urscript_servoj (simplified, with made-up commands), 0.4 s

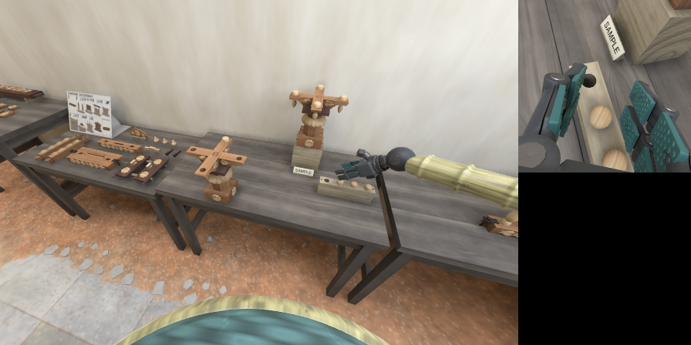R joints 93 61 73 100 106 33 -24, 833 -262 145, 42 56 -71, 80 -60 0, 50. Torso joints 651. Base. Head 9 43. Camera 132 12 734, 73 12 -68, 16 -99 0
servoj([1.6278, 1.0601, 1.2662, 1.7535, 1.8558, 0.5730, -0.4252])
rq_move(142)
set_torso([0.651])
set_base([0.000, 0.000, 0.0000])
set_head([0.1614, 0.7431])

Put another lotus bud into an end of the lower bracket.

servoj([1.6001, 1.0654, 1.2693, 1.7293, 1.8803, 0.5630, -0.4757])
set_base([0.000, 0.000, 0.0001])
set_head([0.1588, 0.7428])
